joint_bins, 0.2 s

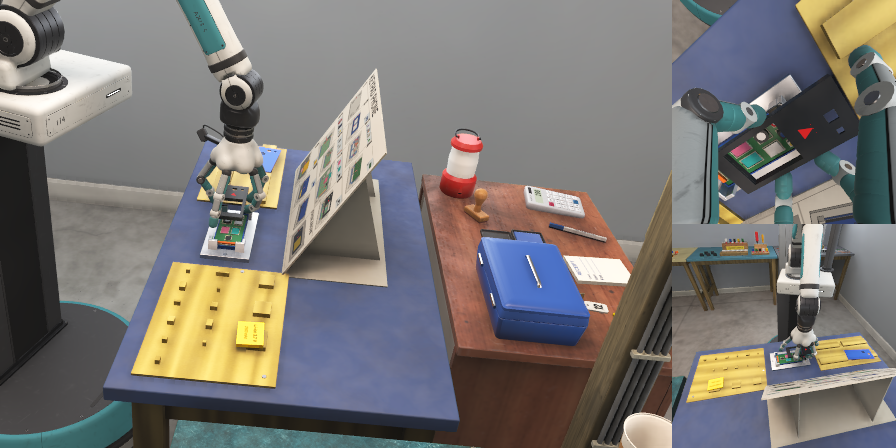R joints -7 29 120 1 32 -12, 498 57 49, -2 1 -100, 95 31 -2, 61, tips 0 -39 142, 89 -29 145, 22 31 142, -23 31 142, -89 -29 145. Torso joints 675. Base. Camera 1024 -1135 786, -21 84 -51, 94 31 12

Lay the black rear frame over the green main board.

142 133 120 128 131 115 75 128 128 128 128 128 128 128 128 128 128 128 128 128 128 128 128 128 128 128
